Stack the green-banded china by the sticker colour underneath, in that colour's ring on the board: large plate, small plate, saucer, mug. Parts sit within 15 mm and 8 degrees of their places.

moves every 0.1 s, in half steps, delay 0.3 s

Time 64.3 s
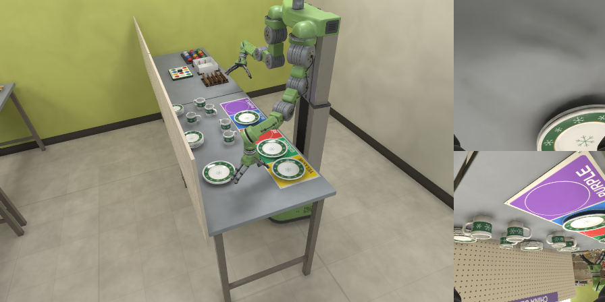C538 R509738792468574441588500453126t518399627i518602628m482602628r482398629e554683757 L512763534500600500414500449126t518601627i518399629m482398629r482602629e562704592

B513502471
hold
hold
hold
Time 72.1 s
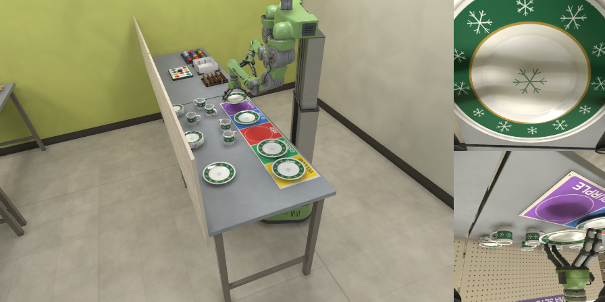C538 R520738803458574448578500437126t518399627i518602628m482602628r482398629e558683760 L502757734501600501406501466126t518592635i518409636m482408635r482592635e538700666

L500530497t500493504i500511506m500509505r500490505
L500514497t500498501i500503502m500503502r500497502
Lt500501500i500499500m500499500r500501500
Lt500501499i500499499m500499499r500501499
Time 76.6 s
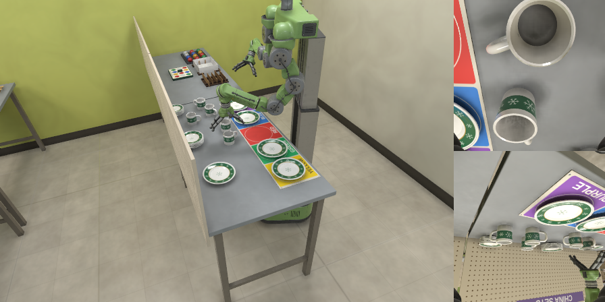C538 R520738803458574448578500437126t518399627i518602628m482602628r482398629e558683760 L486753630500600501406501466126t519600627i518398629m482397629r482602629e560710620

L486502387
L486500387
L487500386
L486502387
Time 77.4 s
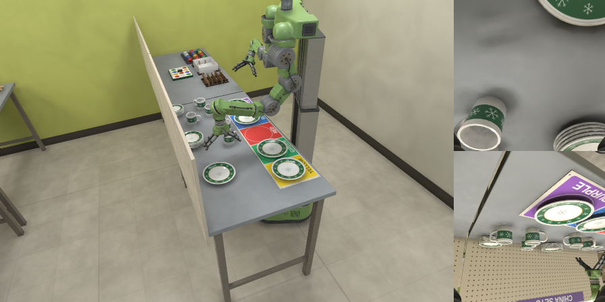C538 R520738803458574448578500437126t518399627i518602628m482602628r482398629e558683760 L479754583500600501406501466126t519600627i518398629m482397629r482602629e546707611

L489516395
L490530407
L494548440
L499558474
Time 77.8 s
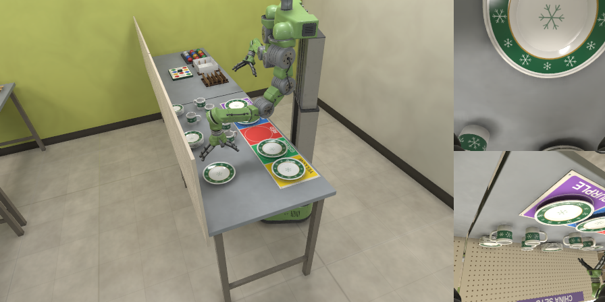C538 R520738803458574448578500437126t518399627i518602628m482602628r482398629e558683760 L476754563500600501406501466126t519600627i518398629m482397629r482602629e539705603

L503540493
hold
hold
hold
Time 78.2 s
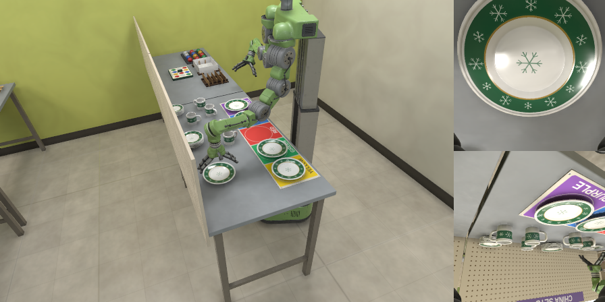C538 R520738803458574448578500437126t518399627i518602628m482602628r482398629e558683760 L474763549501600501406501466126t519600627i518398629m482398629r482602629e534705596

hold
L502502499
hold
hold
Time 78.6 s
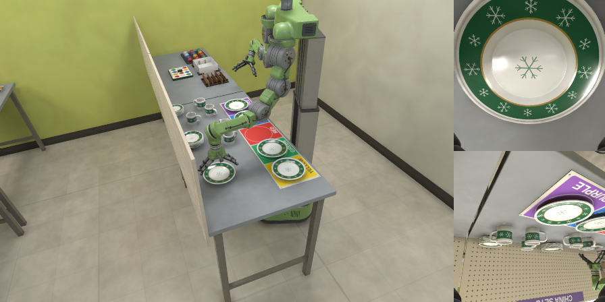C538 R520738803458574448578500437126t518399627i518602628m482602628r482398629e558683760 L474765549500600500406500466126t519600627i518398629m482398629r482602629e535705596

hold
L502522499498508501500
L502544499498514501500
L503546500500512500500
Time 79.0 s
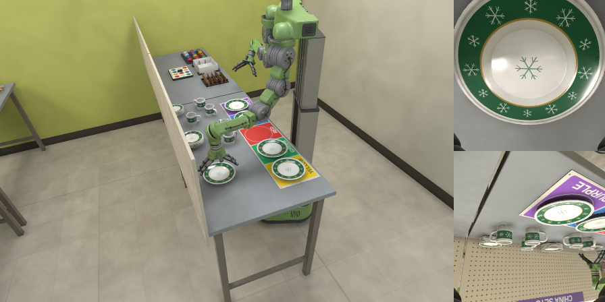C538 R520738803458574448578500437126t518399627i518602628m482602628r482398629e558683760 L474765549500600500406500466126t519600627i518398629m482398629r482602629e535706596

L502532499500508500500
L502516499
L503506498
hold
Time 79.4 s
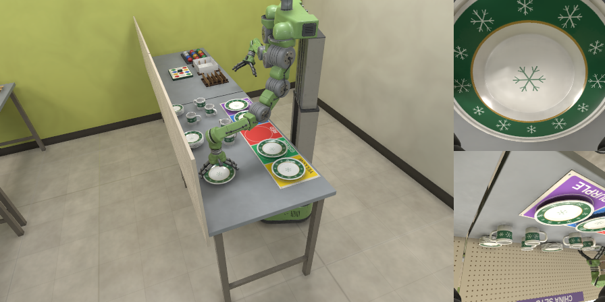C538 R520738803458574448578500437126t518399627i518602628m482602628r482398629e558683760 L474773549500600500404500474126t519600627i518398629m482398629r482602629e535707596

Lt500496503i500503502m500503502r500497502
Lt500491508i500510505m500510505r500490505
Lt500487511i500512508m500513508r500487509
Lt500489509i500512507m500512508r500487508
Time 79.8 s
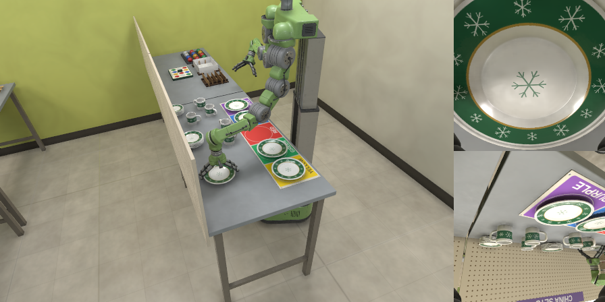C538 R520738803458574448578500437126t518399627i518602628m482602628r482398629e558683760 L474775549500600500403500475126t519600627i518398629m482398629r482602629e535708596

Lt500499500i500501501m500501501r500499501
Lt500497501i500505503m500508505r500495503
Lt500493503i500511506m500514508r500489506
Lt500490505i500516508m500518509r500484508
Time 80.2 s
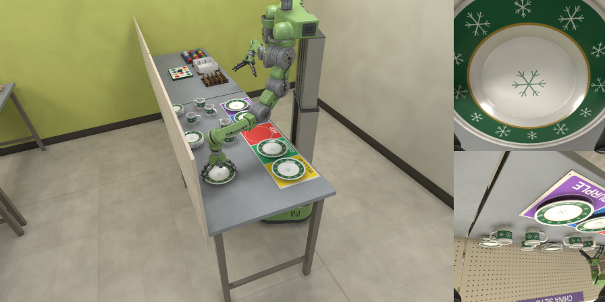C538 R520738803458574448578500437126t518399627i518602628m482602628r482398629e558683760 L474774549500600500403500475126t519592635i518407634m482405633r482593635e535707596

hold
Li500514507
Li500513507
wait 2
L502492499
L503482500
L500464500t499490505
L500448503
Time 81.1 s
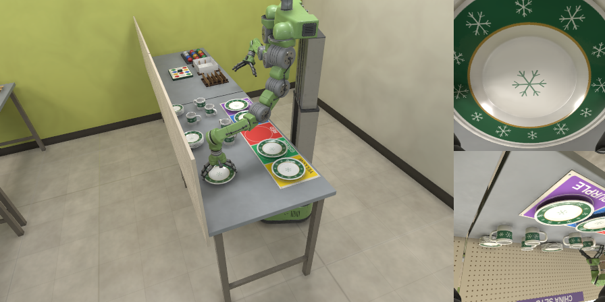C538 R520738803458574448578500437126t518399627i518602628m482602628r482398629e558683760 L474774549500600500403500474126t519591635i518408635m482407634r482592635e535707596

L495432511507500500500
L493426525515500497500
L483424542523498494500
L478430558530498491500
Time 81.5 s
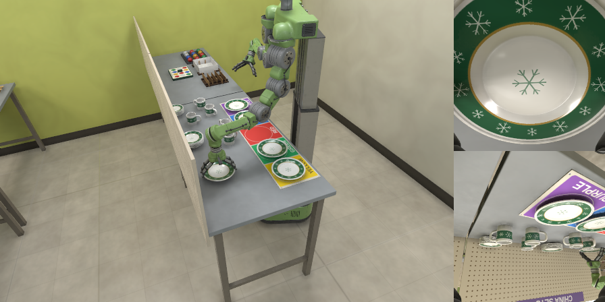C538 R520738803458574448578500437126t518399627i518602628m482602628r482398629e558683760 L474768549500600500403500475126t519591635i518408635m482408634r482591635e535706597

L475434565535498490500
L475438565535498490500
L478444555530498491500
L483454544526498491500
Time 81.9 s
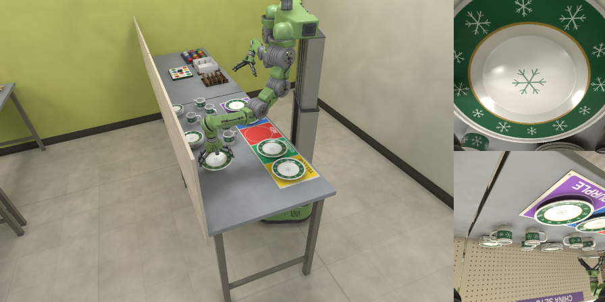C538 R520738803458574448578500437126t518399627i518602628m482602628r482398629e558683760 L470751561505598518404510474126t519591635i518408635m482408635r482591635e528696594

L493472527516498496500
Lt499490506r500488507
Le496474498
Le496474498
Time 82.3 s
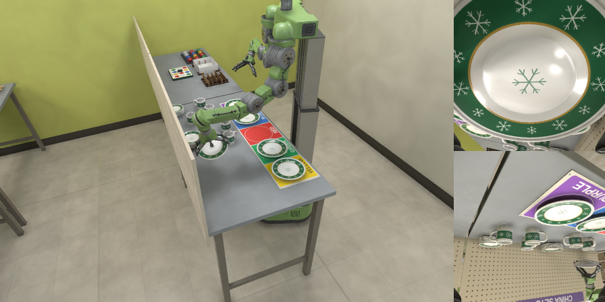C538 R520738803458574448578500437126t518399627i518602628m482602628r482398629e558683760 L466741571511593536405520476126t519591635i518408635m482408635r482591635e524688592

hold
hold
L508500529498500501500
L515504558494500502500
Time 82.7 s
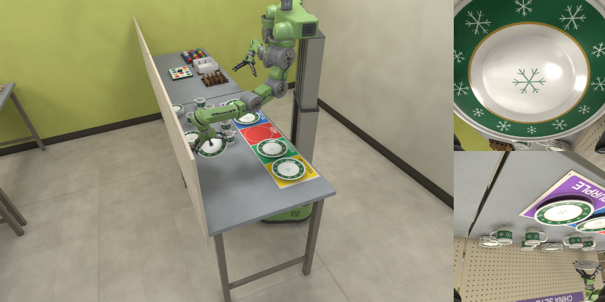C538 R520738803458574448578500437126t518399627i518602628m482602628r482398629e558683760 L466740573511592538405521476126t519591635i518408635m482408635r482591636e523687592

L524506581491500501500
L527506596491498501500
L529508605491498501500r500489505
L528508608491500501500
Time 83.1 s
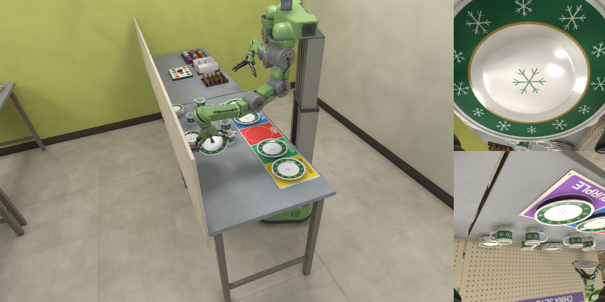C538 R520738803458575448578500437126t518399627i518602628m482602628r482398629e558683760 L468741581510593535405519475126t519591635i518408635m482408635r482591636e527690596

L535510608490500503500
L545512603490498503500
L557512597490498503500
L567512590491498501500
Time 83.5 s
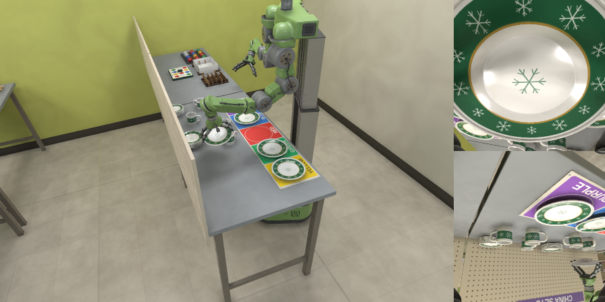C538 R520738803458574448578500437126t518399627i518602628m482602628r482398629e558683760 L475743607507596526405515472126t519591635i518409635m482408635r482591635e542700612

L578512582491498501500
L588512572490500503500
L596512559488500501500
L602514550488498501500
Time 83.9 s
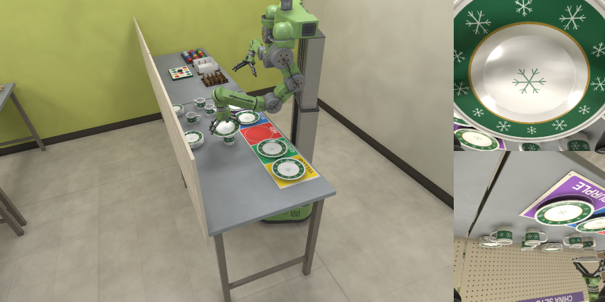C538 R520738803458574448578500437126t518399627i518602628m482602628r482398629e558683760 L486745624505598519405510470126t519591635i518409635m482408635r482591635e555706618

L607514539491498501500
L609514532491500501500
L610520530490500500500
L603532527490498500500
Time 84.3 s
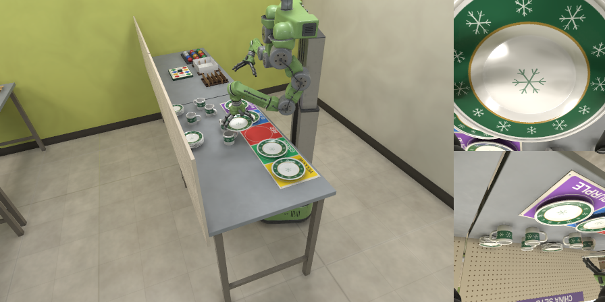C538 R520738803458574448578500437126t518399627i518602628m482602628r482398629e558683760 L510748637502600509405504468126t519591635i518409635m482408635r482591635e580710615

L584554521493498500500
L562574515497500500500
L536576509499500498500
L517568503
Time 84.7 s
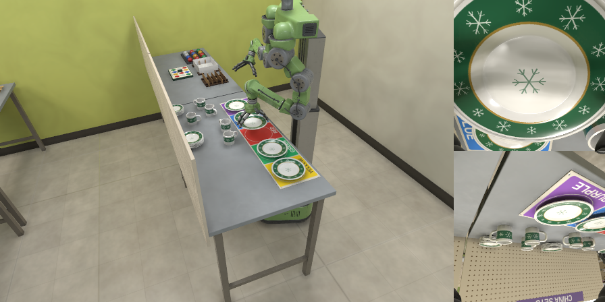C538 R520738803458574448578500437126t518399627i518602628m482602628r482398629e558683760 L530753643500600502406500467126t519591635i518409635m482408635r482591635e591710604

L507554500
L502536499t499492504i500510505m500511506r500492504
L500518500t500497502i500503502m500504503r500497502
Lt500501500i500499500m500499500r500501500
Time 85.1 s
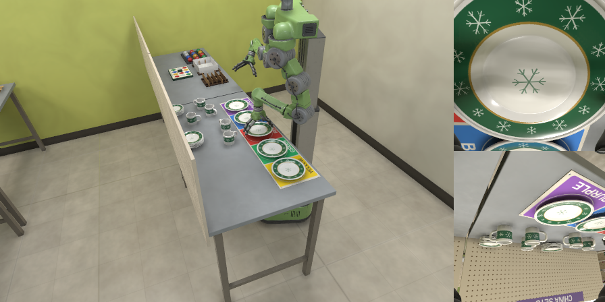C538 R520738803458574448578500437126t518399627i518602628m482602628r482398629e558683760 L536769644500600500406500466126t519591635i518409635m482408635r482591635e593711593

Lt500501499i500499499m500499499r500501499
L500498497t500502498i500498499m500498499r500502499
Lt500502497i500497498m500497498r500503498
Lt500506495i500493496m500494497r500507497
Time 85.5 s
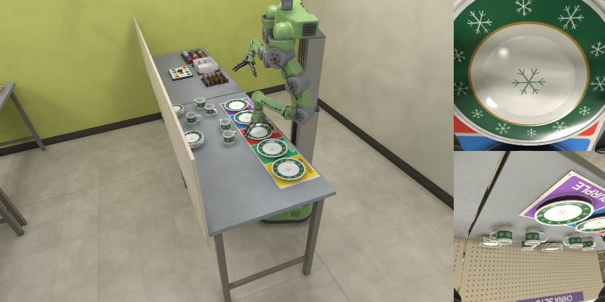C538 R520738803458574448578500437126t518399627i518602628m482602628r482398629e558683760 L536773644501600500406501466126t519592635i518407635m482406634r482592635e594711593

Lt500507494i500492495m500493496r500508495
hold
hold
Lt500501499
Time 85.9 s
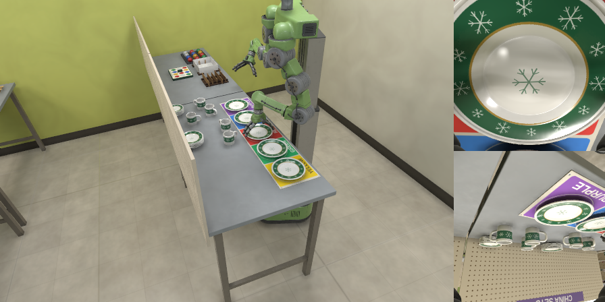C538 R520738803458574448578500437126t518399627i518602628m482602628r482398629e558683760 L536772644500600500406500466126t519597630i518402631m482401631r482598632e594711593

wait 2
L500474497
L498448497
L487428495500504500500
L468420493500508500500t500496503i500503502m500504502r500497502
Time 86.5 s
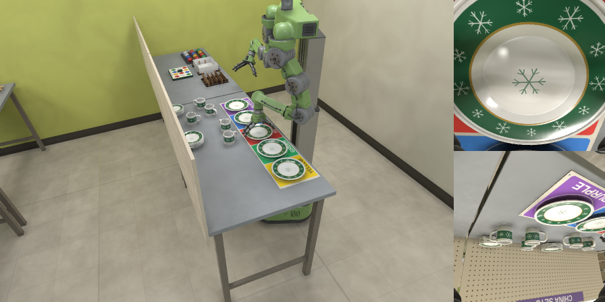C538 R520738803458574448578500437126t518399627i518602628m482602628r482398629e558683760 L537772644501600500406501467126t519600627i518397628m482397629r482601629e594711593

L436436489500516500500t500491508i500510506m500510506r500490506
L408462485498522501500t500487511i500513508m500513508r500487509
L391482482498524501500t500489509i500512508m500512508r500488508
L387496480498526501500t500499500i500502501m500502501r500497501
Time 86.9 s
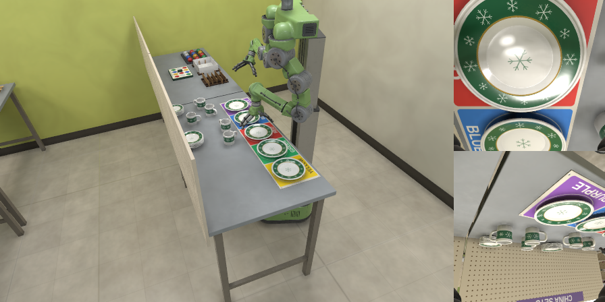C538 R520738803458574448578500437126t518399627i518602628m482602628r482398629e558683760 L532756643500600501404500471126t519598629i518399630m482400631r482599630e593711597

L387500480500528500500t500494503i500510505m500510505r500490505
L389502479498526501500t499500500i500503502m500504502r500497502
L387502480498526501500t500496503i500508505m500509505r500492505
L388502482500526503500t500493503i500512505m500513505r500488505
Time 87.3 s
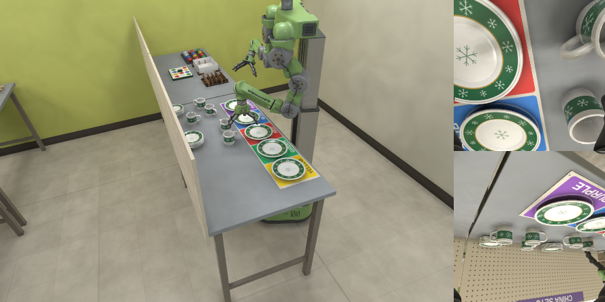C538 R520738803458574448578500437126t518399627i518602628m482602628r482398629e558683760 L508753640500600500401500489126t519588637i518411637m482411637r482588638e580713613

L388500482500526503500t500500501i500499499m500498499r500502498
L390500480500528503500r500507497
L388502482500528503500i500493497
L388502482500526503500t500501499i500497499
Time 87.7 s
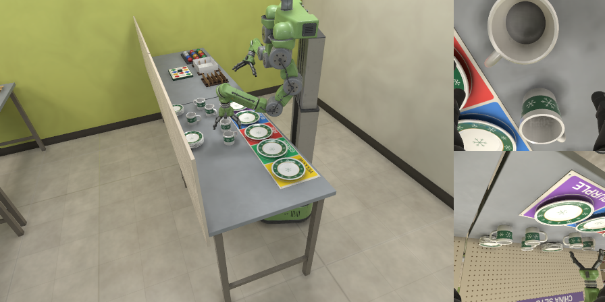C538 R520738803458574448578500437126t518399627i518602628m482602628r482398629e558683760 L484754636501600500400501508126t518581641i518422643m482423643r482577644e558713620

L390500483500526503500
L391500482501526504500
L391502482501526504500
L394502483500526503500
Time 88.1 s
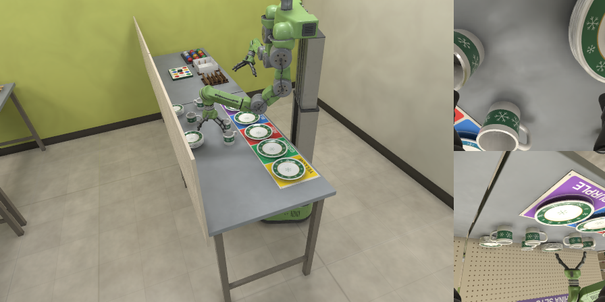C538 R520738803458574448578500437126t518399627i518602628m482602628r482398629e558683760 L457754632501600500405501530126t518585640i518415640m482415640r482586640e531707623

L407500488500522503500
L426500489501518504500
L459500495
L489500498
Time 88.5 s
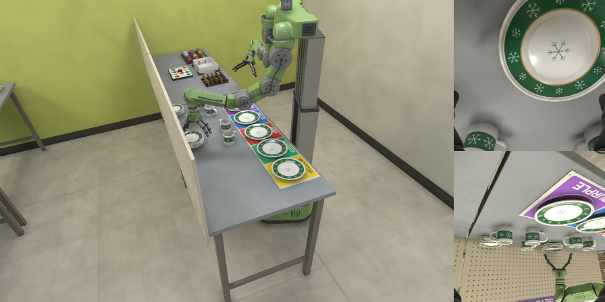C538 R520738803458574448578500437126t518399627i518602628m482602628r482398629e558683760 L436754629501600500411501545126t518585640i518415640m482415640r482586640e515700623

hold
hold
hold
L500500500
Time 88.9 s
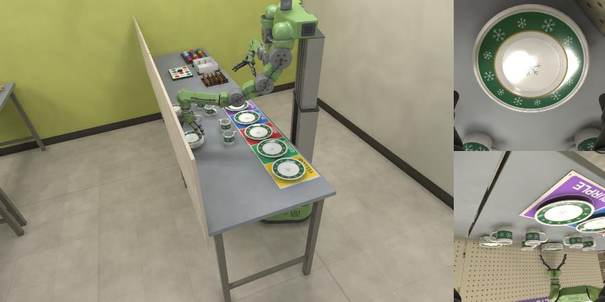C538 R520738803458574448578500437126t518399627i518602628m482602628r482398629e558683760 L429755628500600500414500551126t518585640i518415640m482415640r482586640e506695623

L498512501500496500500
L498534504500486500500
L501546504502482499500
L501540502500486500500
